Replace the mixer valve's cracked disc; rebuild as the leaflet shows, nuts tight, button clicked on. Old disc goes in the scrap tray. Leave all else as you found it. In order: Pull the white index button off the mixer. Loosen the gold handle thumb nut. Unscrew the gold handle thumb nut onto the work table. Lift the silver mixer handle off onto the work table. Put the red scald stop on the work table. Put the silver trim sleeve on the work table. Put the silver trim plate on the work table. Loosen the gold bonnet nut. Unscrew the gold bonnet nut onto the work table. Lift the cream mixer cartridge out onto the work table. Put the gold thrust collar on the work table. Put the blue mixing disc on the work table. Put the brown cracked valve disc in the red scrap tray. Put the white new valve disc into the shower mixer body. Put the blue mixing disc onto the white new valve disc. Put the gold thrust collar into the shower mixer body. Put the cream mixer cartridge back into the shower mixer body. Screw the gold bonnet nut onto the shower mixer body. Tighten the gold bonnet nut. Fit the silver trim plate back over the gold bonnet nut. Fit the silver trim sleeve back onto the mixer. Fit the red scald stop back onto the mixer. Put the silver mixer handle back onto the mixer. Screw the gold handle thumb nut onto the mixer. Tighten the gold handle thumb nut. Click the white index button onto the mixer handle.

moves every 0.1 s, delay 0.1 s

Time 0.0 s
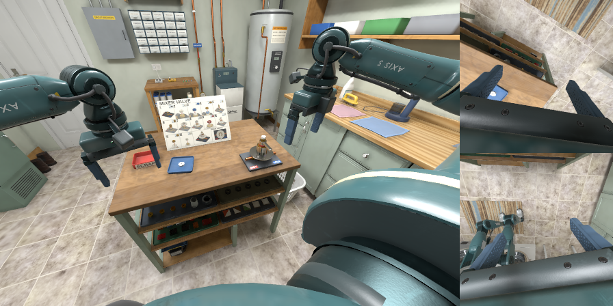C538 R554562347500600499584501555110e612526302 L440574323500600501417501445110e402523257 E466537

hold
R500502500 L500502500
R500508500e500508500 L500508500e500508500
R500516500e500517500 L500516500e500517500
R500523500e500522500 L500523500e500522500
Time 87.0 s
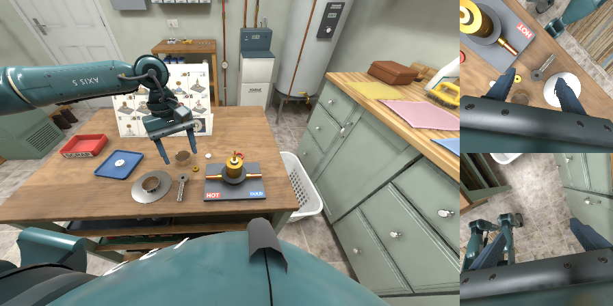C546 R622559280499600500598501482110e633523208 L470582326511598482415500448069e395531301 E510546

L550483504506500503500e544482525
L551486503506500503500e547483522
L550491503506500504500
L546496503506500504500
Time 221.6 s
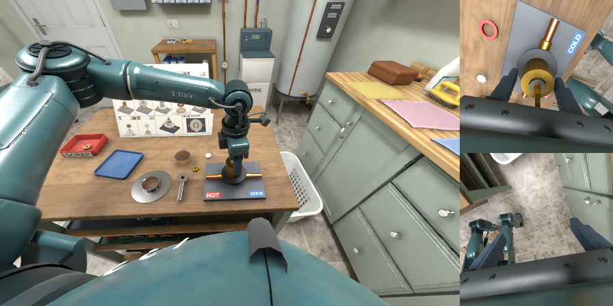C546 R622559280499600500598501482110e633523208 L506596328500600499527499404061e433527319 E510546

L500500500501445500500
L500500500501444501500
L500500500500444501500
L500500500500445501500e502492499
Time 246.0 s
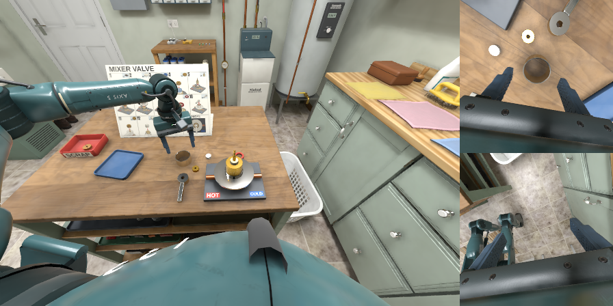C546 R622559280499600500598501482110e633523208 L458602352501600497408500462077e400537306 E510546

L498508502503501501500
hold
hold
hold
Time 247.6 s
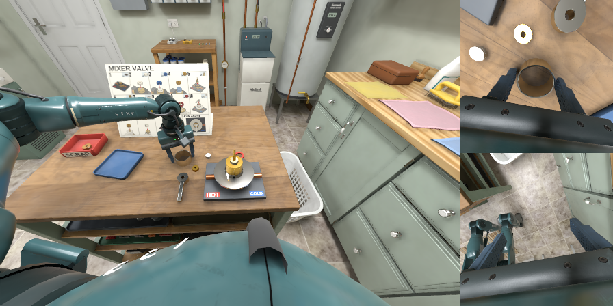C546 R622559280499600500598501482110e633522208 L457614353500600500407500462062e400541307 E510546

L500500500500500500460
L500500500500500500490
L500500500500500500490
L500500500500500500490
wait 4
L500496500
L501490499
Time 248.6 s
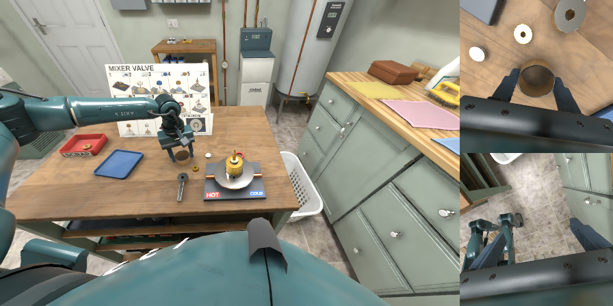C546 R622559280499600500598501482110e633522208 L457614353500600500407500463058e400541307 E510546

L508479496
L516470493500499500500
L524465489499498500500
L529464486
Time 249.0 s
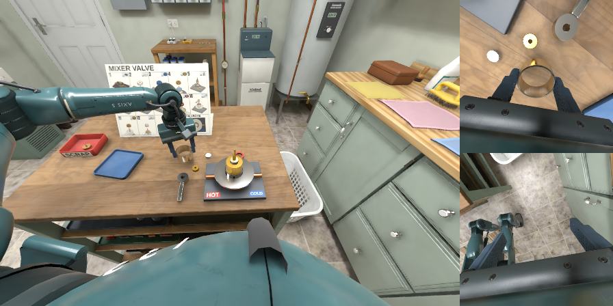C546 R622559280499600500598501482110e633522208 L461604351500600500408500461058e401538307 E510546

L532465484500499500500
L532466484500499500500e518480509
L533467484500498500500e520479509
L534468483500498500500e521483509
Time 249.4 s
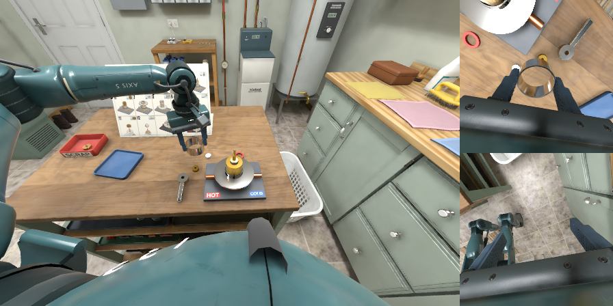C546 R622559280499600500598501482110e633523208 L475589344500600500409500460058e407531310 E510546

L535470482
L536470483500499500500
L537472482500498500500
L538476481
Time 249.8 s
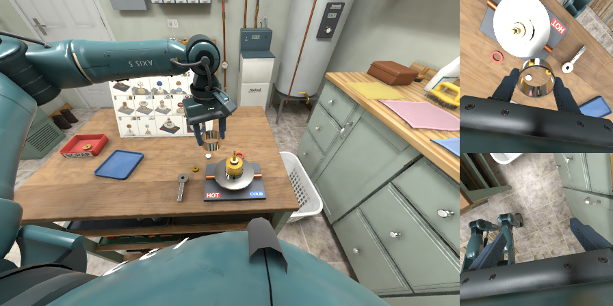C546 R622559280499600500598501482110e633523208 L489578337500600500409500458058e417524314 E510546

L536488482500499500500
L532502484500498500500
L519518491e517504505
L506528497e505508503
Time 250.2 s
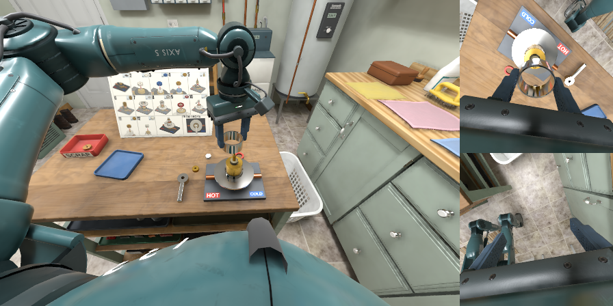C546 R622559280499600500598501482110e633523208 L505573328499600500411500455058e430520317 E510546

L500529500
L500524500
L500514500
hold
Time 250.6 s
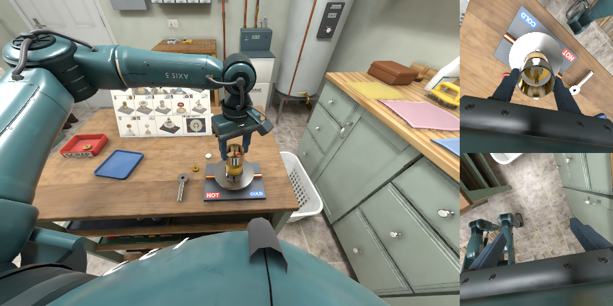C546 R622559280499600500598501482110e633523208 L506585328500600500411500455058e432524318 E510546

hold
hold
L500503499
L501507499499501500500
L501511499
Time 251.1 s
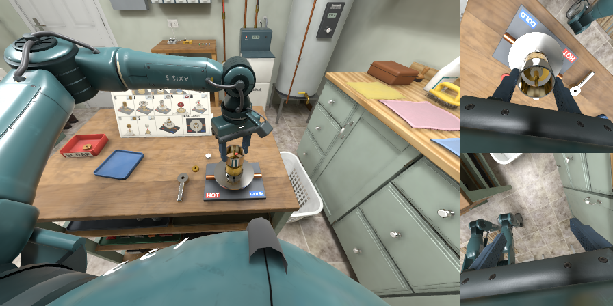C546 R622559280499600500598501482110e633523208 L506585328500600500411500455058e431525319 E510546

L500512500
hold
L500502500
L500500500
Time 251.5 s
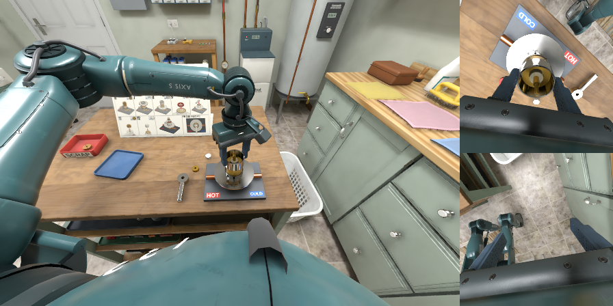C546 R622559280499600500598501482110e633523208 L506589328500600499410499456058e432527319 E510546

hold
L500502500
L500511500
L500519500
L500516500
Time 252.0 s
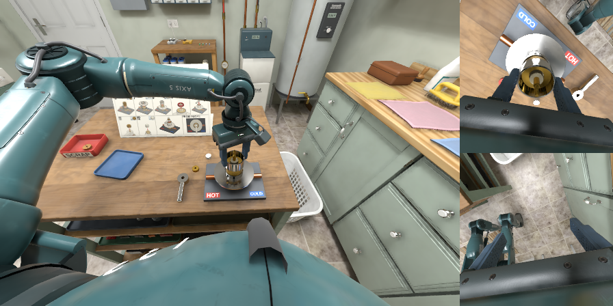C546 R622559280499600500598501482110e633523208 L506592328500600499410499456058e432528319 E510546

L500509500
L500504499
hold
L500502500500500500500
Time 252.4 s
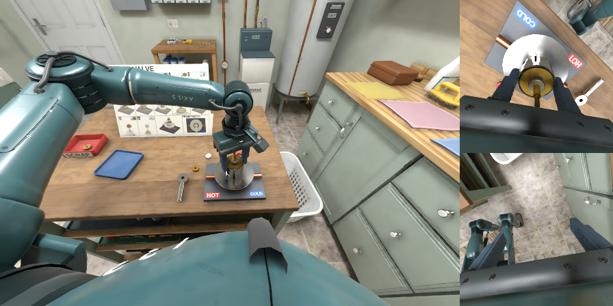C546 R622559280499600500598501482110e633523208 L506596328500600500410500456058e432531320 E510546

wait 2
L500501500
L500500500499500500519
hold
L500500500500500500500
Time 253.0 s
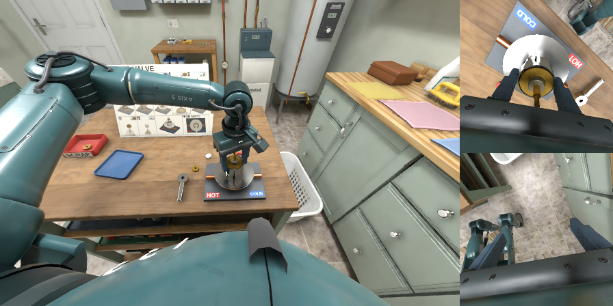C546 R622559280499600500598501482110e633523208 L506596328500600499410500456063e432531320 E510546

hold
hold
hold
L500489500
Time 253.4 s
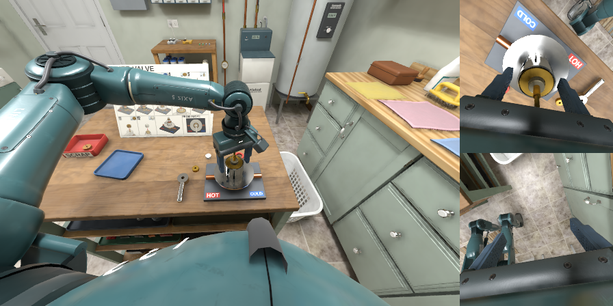C546 R622559280499600500598501482110e633523208 L506596328500600499410500456077e432531320 E510546

L500478502500500500477
L503477515500503500500
L506484530500505500500
L508497540500506500500
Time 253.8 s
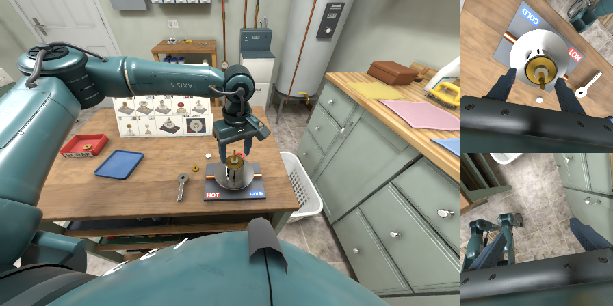C546 R622559280499600500598501482110e633523208 L507588332500600500409500458063e432528319 E510546

L509511544500507500500
L508523542500507500500
L507532538501506500500
L506538530501506500500
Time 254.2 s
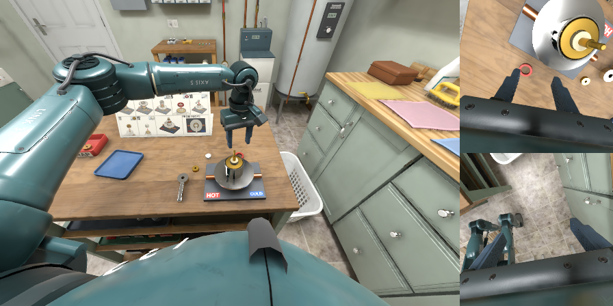C546 R622559280499600500598501482110e633523208 L510594350500600499406500467054e440532321 E510546

L504540521501507500500
L502533511501507500500
L501523504501506500500
L501512501501504500500
